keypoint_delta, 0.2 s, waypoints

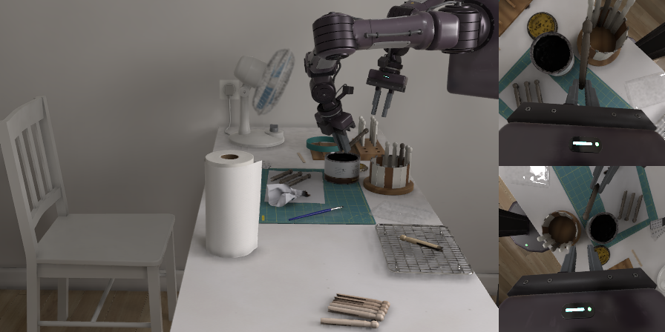R 395 468 1999, -21 96 -17, -90 -13 42, 21. L 278 548 1894, 36 89 28, 59 1 -81, 11. Base. Camera 687, 0 31 95, 100 0 0

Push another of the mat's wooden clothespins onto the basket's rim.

R497475512480497496476483469 L494512515541457544554458525 B500500500
